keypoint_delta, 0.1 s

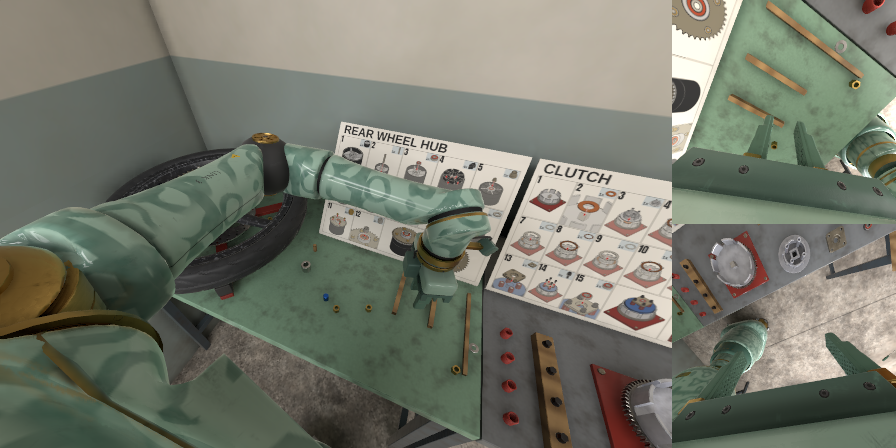R 522 189 -167, 0 100 1, 82 0 -57, 110. L 162 449 254, -1 100 0, -8 0 -100, 30. Base. Head 35 45. Camera 530, 0 71 71, 100 0 0

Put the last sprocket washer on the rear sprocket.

R500500500500500500500500500 L549515467496501501509501500 E499500
